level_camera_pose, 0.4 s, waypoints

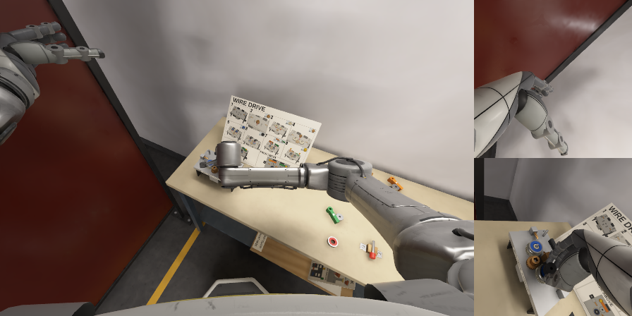R -61 657 477, 0 100 0, -18 0 98, 18, tips 16 33 134, 26 68 135, 7 67 135, -11 46 60. L -315 146 404, 51 10 85, 85 7 -52, 104, tips 9 10 133, 25 -112 135, 6 -113 135, -11 -113 131. Base. Camera 781, 0 78 62, 100 0 0
R485664369500600500482500598018t500500500i500500500m500500500r500500500 L421536351551510585585507448104t500500500i500500500m500500500r500500500 B500500500

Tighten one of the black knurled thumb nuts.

R485664369501600500549499587003t501520494i498490497m499491496r500499501 L421537351551510585585507448104
